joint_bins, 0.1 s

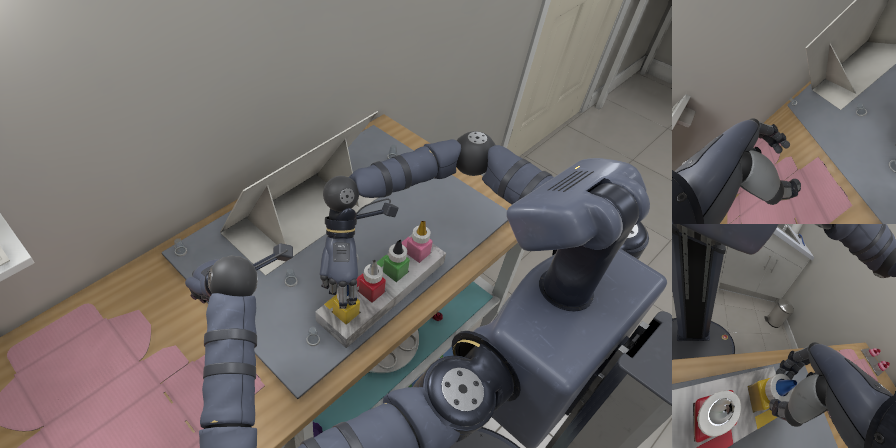R joints 89 7 -91 81 123 -74 -69, 421 104 990, 1 -1 -100, -74 68 -1, 33, tips 14 22 124, 24 69 126, 6 70 125, -9 40 63, -21 39 56. L joints 102 80 -82 117 81 -75 33, 494 348 1113, 1 0 -100, -100 10 -1, 48, tips 15 -15 125, 24 -78 126, 6 -78 125, -10 -41 66, -21 -39 59. Torso joints 698. Base. Camera -85 600 1985, 50 -45 -74, -67 -74 1

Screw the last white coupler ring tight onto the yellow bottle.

135 136 118 145 115 155 169 47 128 128 128 128 128 128 128 128 128 128 128 128 128 128 128 127 128 127 129 127 129 128 126 128 128 128 128 128 128 128 128 128 128 128 128 128 128 128 130 128 128 128
